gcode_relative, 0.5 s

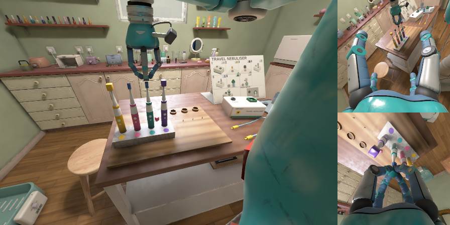R 423 -288 256, 8 -3 -100, 61 79 3, 11, tips 0 -13 122, 12 0 123, 0 11 123, -13 0 123. L 398 173 420, 14 -91 -40, -86 -31 40, 126, tips 0 73 123, 73 0 123, 0 -73 123, -73 0 123. Base. Head -49 33. Camera 135 -67 349, 55 -63 -55, -75 -66 0

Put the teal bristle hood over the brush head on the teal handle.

T1 G91 G1 X-0.8 Y0.0 Z-11.9 A-0.4 B-1.9 C0.4 S0.0
